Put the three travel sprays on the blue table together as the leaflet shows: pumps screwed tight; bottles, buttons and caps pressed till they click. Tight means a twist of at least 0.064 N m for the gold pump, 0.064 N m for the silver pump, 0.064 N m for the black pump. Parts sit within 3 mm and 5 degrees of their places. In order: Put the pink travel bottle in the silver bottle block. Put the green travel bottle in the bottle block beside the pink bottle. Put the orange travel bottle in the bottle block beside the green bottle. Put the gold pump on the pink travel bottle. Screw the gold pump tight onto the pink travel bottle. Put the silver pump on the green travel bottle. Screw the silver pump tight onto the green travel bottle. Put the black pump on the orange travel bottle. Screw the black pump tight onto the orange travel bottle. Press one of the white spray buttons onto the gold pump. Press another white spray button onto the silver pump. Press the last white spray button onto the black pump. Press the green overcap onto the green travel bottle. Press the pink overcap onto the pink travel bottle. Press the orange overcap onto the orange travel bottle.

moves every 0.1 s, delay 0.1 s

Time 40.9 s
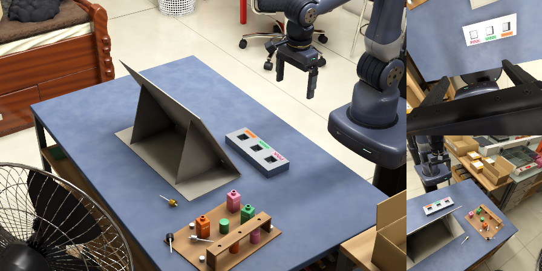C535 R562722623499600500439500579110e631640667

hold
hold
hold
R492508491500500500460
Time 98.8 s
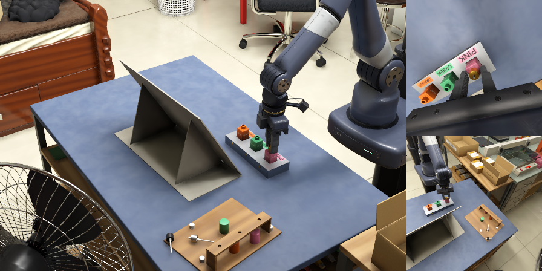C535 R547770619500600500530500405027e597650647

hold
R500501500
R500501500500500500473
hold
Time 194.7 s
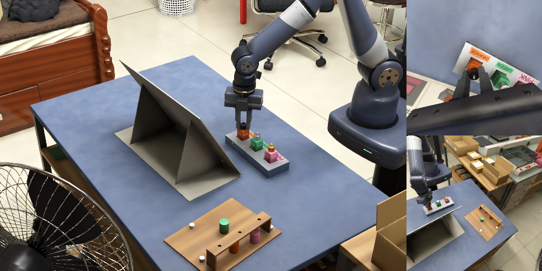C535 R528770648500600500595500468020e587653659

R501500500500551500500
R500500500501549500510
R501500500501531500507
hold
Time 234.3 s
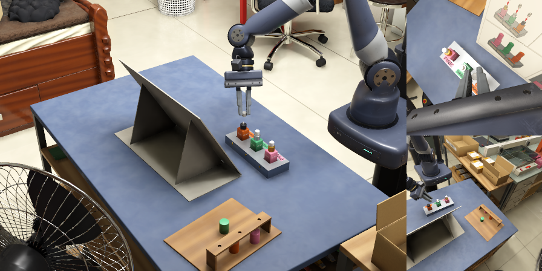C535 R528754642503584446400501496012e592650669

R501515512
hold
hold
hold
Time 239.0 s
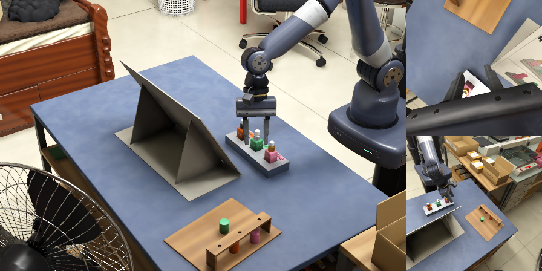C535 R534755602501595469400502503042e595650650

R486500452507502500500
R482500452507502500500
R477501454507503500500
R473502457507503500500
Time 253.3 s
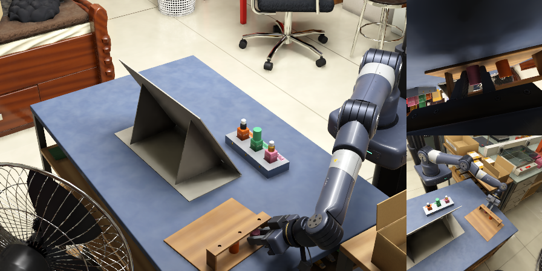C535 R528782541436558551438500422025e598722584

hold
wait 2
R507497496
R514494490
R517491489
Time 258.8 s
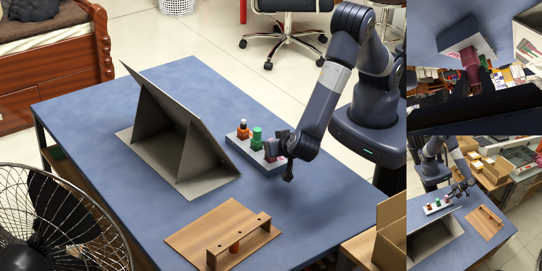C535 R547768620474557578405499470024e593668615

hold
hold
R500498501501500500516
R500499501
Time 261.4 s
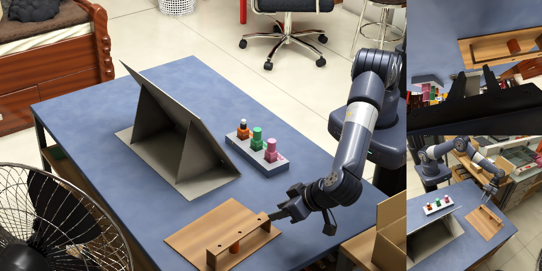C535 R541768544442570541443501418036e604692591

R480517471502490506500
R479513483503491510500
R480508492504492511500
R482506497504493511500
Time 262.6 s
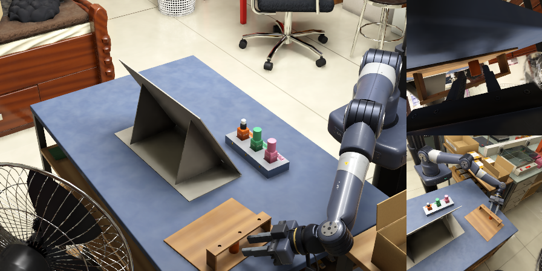C535 R523779529415542532465500406036e601721583

R490503505
R481507508
R481508509
R487506506
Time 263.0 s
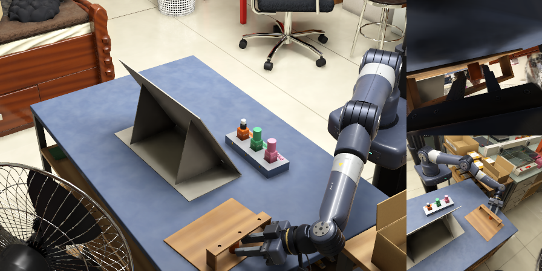C535 R518781531415542532465500406036e599723584

R492503504
hold
hold
R501499501500500500464
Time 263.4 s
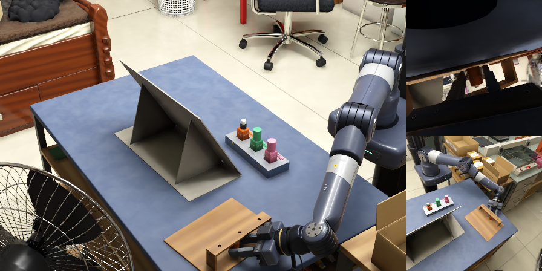C535 R515782532415542532465500406036e597725585

hold
hold
hold
hold
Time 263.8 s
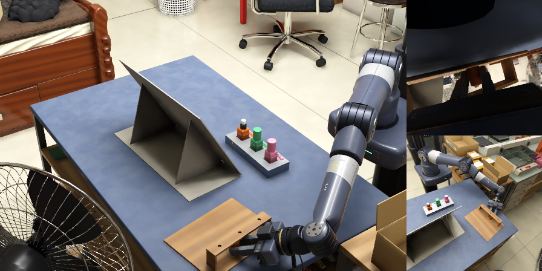C535 R515782532415542532465500406025e597725585

hold
R506497494
R513495487
R517494485499499498500
R518493488498498496500
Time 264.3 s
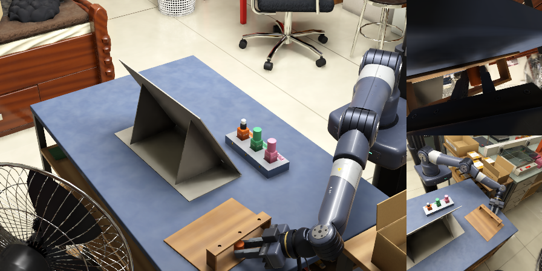C535 R519782528415543531465500406025e599728584

R519488493497497491500
R519484500496495485500
R519480505495495482500
R520479510495495483500
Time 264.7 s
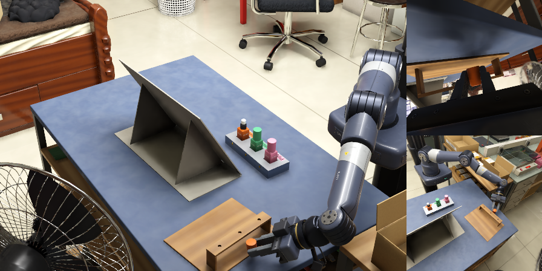C535 R527776526422557524472501404025e601715584

R519477522496494488500
R516475537497494493500
R509478547499496501500
R503482552502497508500
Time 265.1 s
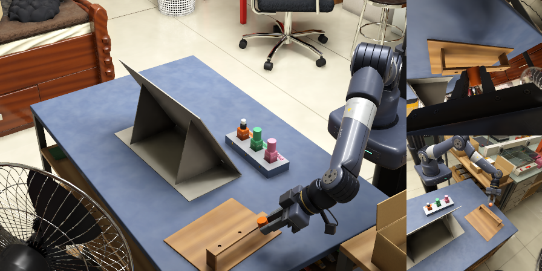C535 R534766537429569513480499402025e604686594

R500484554503498511500
R499483554502499511500
R499483554502498511500
R499485554502498511500
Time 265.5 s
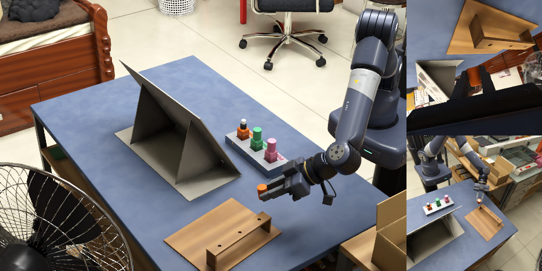C535 R535759560418556512484499401025e607669606

R498487554502498510500
R497489554502498509500
R497491555501498507500
R497493555501499505500
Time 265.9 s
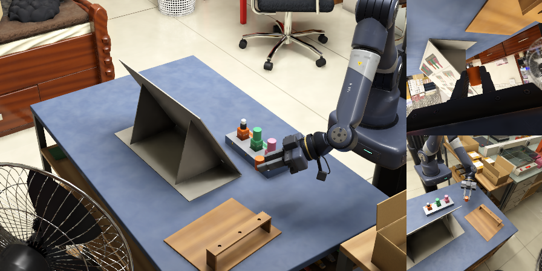C535 R534754583411544510488499401025e608660617

R496496554501499504500
R496499554501498503500
R495501554501498502500
R494502554500498500500
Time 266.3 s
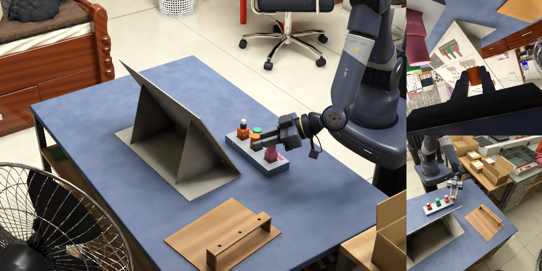C535 R532753607408539508491500400025e606654628

R494504553500498499500
R494505554500498499500
R493505553500498499500
R494505552500498498500
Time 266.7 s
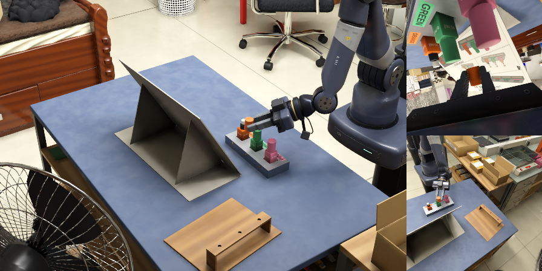C535 R530755631408540505495500400025e601651640

R495504544500498498500
R497504533
R499502519
R499500506500500500500
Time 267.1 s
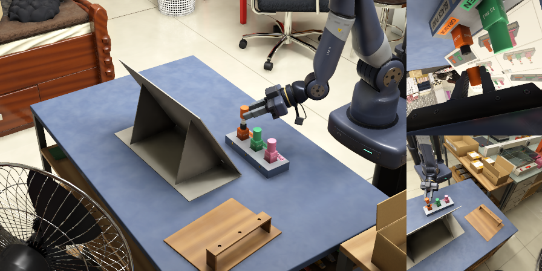C535 R528757648409542502497500400025e596650652

hold
hold
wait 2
R500500499
hold
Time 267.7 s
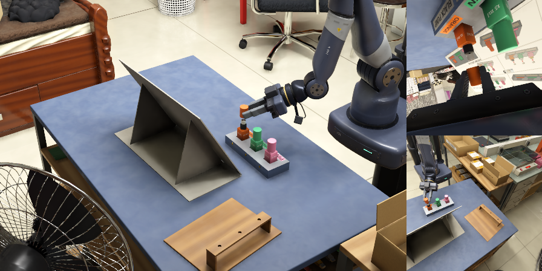C535 R528757648409542502497500400025e595650653

R499500500
hold
hold
hold
R501506500
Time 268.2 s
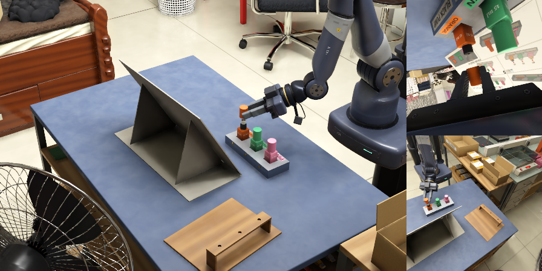C535 R527757648409542502497500400025e595650652

R501512501
R500514501
R500513500499500500500
R500508500
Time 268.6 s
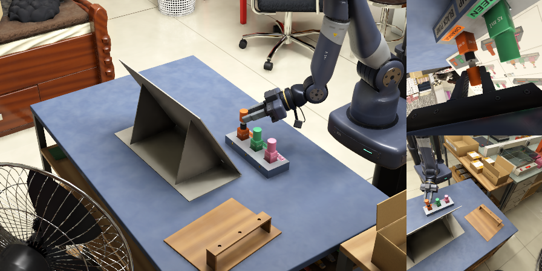C535 R528761648409542502497500400025e589653650

hold
hold
hold
R501502500
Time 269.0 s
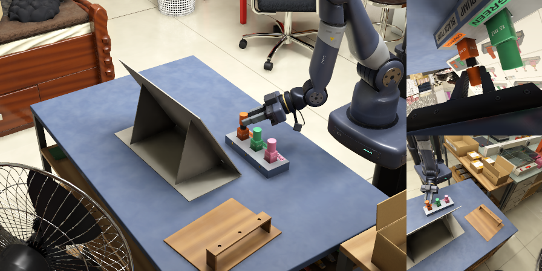C535 R528764648409542502497499400025e587655649

R501505500
R500509501501500500500
R500510501
R500508500
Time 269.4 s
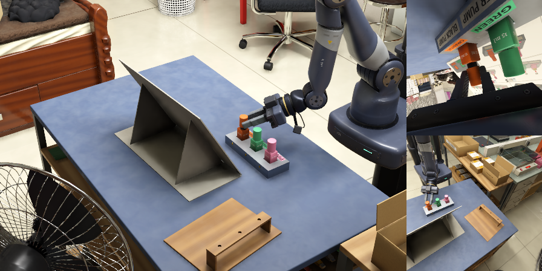C535 R528766648409542502497500400025e584657648

R499506500
R499506501
R499507501
hold
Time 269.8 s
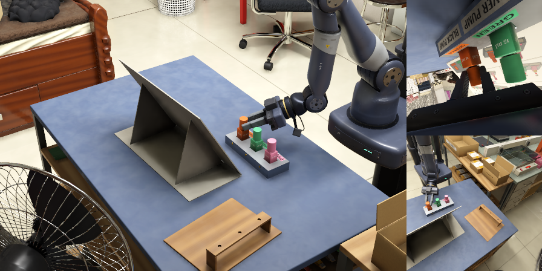C535 R528768648409540502497500400025e581660647

R498507501
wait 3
R498508501
hold
hold
R500503501
R501500501
R501499501
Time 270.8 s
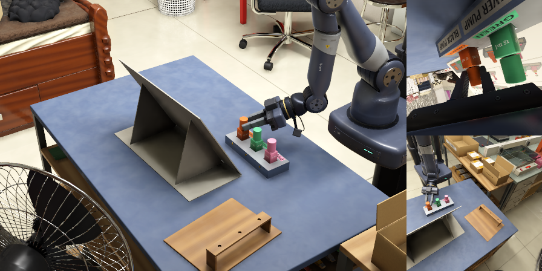C535 R528768648409541502497500400025e581660647

hold
hold
R500499501500500500515
R500500500
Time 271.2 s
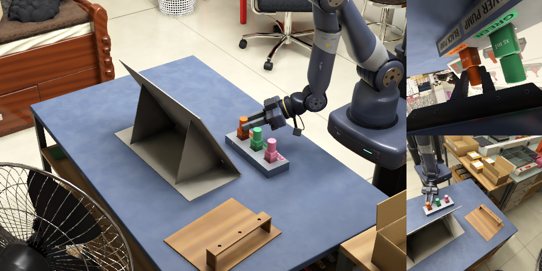C535 R528768648409542502497500400025e582659647

hold
hold
hold
R504487501
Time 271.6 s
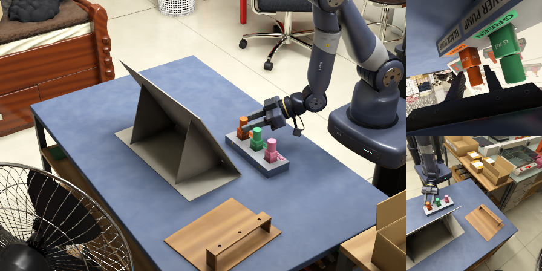C535 R528768648409542502497500400040e581659647

R507473501500500500540
R510463500
R511459500
R511456500
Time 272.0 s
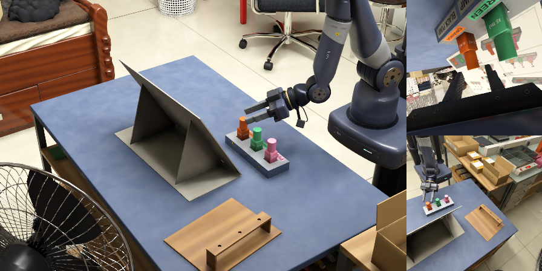C535 R530758648409542503497500400049e595650651

R510458500
R509464500
R506474500
R502486500
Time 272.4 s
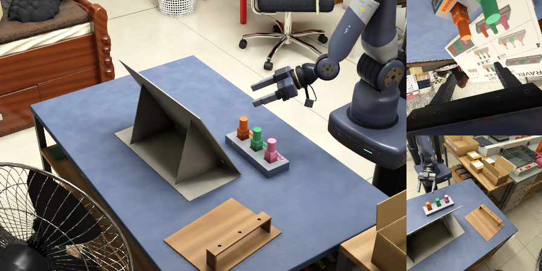C535 R535740648409542502497500400080e623641663

R500496500
hold
hold
hold
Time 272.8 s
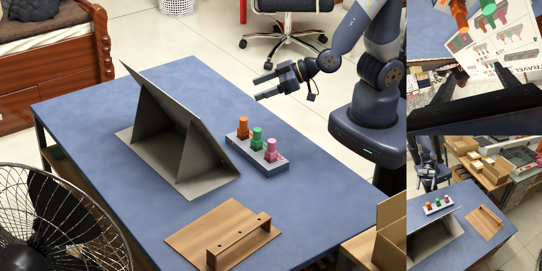C535 R536736648409542502497500400080e628640665

hold
hold
hold
hold
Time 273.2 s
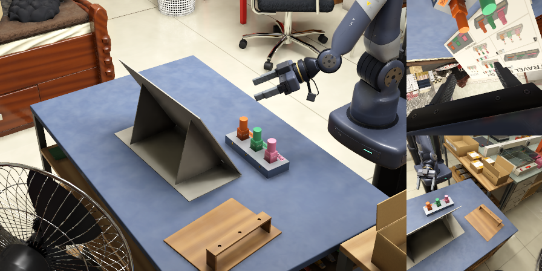C535 R536737648409542502497500400080e628640665

hold
hold
hold
hold
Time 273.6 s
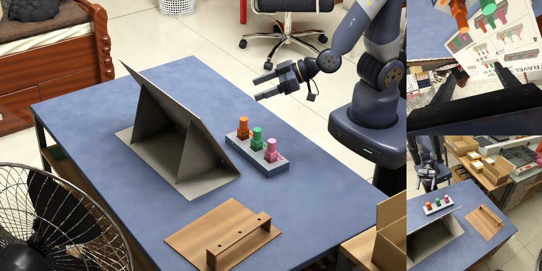C535 R536737648409542502497500400080e628640665

done
